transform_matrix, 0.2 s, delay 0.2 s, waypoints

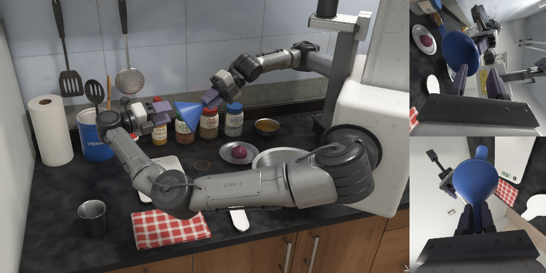R 485 -85 273, 46 75 -48, -35 -34 -87, 17. L 574 30 272, -60 -80 3, -26 23 94, 40. Base. Camera 26 929 849, 36 -77 -54, -90 -43 1
right matrix: 0.817 -0.349 0.460 0.485 -0.568 -0.343 0.748 -0.085 -0.104 -0.872 -0.478 0.273; gripper: 0.017
left matrix: 0.754 -0.262 -0.602 0.574 -0.555 0.235 -0.798 0.030 0.350 0.936 0.031 0.272; gripper: 0.040
base: 0.000 0.000 0.000

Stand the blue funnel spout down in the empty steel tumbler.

right matrix: 0.813 -0.353 0.462 0.486 -0.572 -0.342 0.745 -0.085 -0.105 -0.871 -0.480 0.273; gripper: 0.014
left matrix: 0.754 -0.262 -0.603 0.550 -0.560 0.225 -0.798 0.001 0.345 0.938 0.023 0.274; gripper: 0.034
